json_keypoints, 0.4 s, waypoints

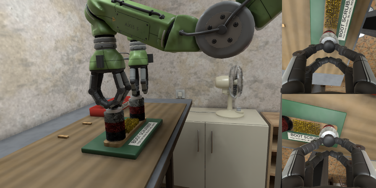R 401 -58 147, 0 0 -100, 21 -98 0, 23, tips 19 -19 146, 18 19 146, -18 8 142, -18 -6 142. L 416 144 147, 0 0 -100, -99 -10 0, 22, tips 19 18 146, 18 -19 145, -18 -5 141, -18 5 141. Base. Camera 151 604 267, 34 -92 -18, -94 -34 -6
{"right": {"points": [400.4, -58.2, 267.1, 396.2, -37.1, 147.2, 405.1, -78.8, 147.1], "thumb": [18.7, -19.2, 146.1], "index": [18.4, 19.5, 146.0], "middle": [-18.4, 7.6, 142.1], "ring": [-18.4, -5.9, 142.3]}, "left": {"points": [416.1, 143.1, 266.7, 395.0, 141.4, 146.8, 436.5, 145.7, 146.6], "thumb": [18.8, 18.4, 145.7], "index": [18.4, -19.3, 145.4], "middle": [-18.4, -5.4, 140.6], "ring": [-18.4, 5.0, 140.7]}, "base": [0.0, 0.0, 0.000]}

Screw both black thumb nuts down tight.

{"right": {"points": [404.4, -42.0, 267.8, 413.0, -32.5, 147.8, 395.9, -51.5, 147.8], "thumb": [18.8, 17.1, 125.4], "index": [18.4, -29.2, 113.4], "middle": [-18.4, -27.4, 117.4], "ring": [-18.4, 28.5, 116.5]}, "left": {"points": [431.1, 137.5, 267.5, 422.5, 147.6, 147.5, 440.4, 127.7, 147.5], "thumb": [18.1, -18.5, 123.5], "index": [18.4, 29.0, 111.1], "middle": [-18.4, 28.1, 115.8], "ring": [-18.4, -28.9, 115.8]}, "base": [0.6, 0.2, 0.000]}
